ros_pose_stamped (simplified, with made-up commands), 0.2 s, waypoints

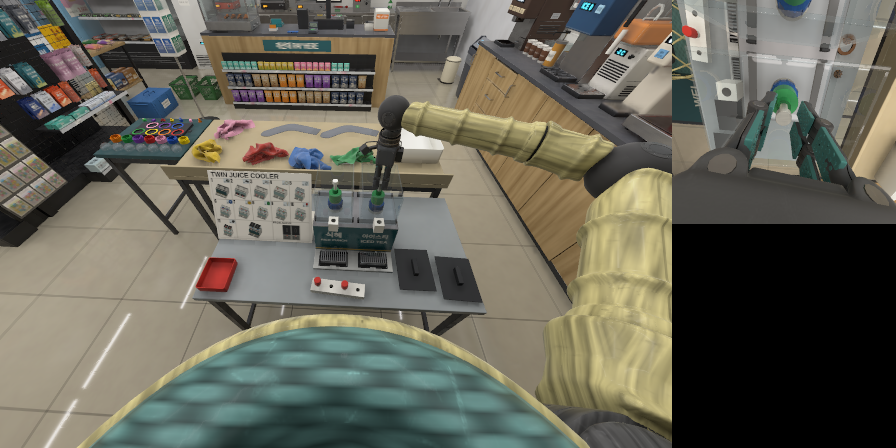R 745 -141 312, 0 0 -100, 97 -22 0, 30. Base. Head 1 50. Camera 127 1 819, 64 2 -77, 3 -100 0
pose: {position: {x: 0.7453, y: -0.1405, z: 0.3121}, orientation: {x: 0.782, y: 0.623, z: -0.002, w: 0.000}}
gripper: {position: 0.0297}
base: {forward: 0.0000, left: 0.0000, turn_left: 0.000}
head: {pan: 0.025, tilt: 0.880}

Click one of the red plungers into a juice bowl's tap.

pose: {position: {x: 0.7248, y: -0.1210, z: 0.3521}, orientation: {x: 0.817, y: 0.577, z: -0.001, w: 0.000}}
gripper: {position: 0.0397}
base: {forward: 0.0000, left: 0.0000, turn_left: 0.001}
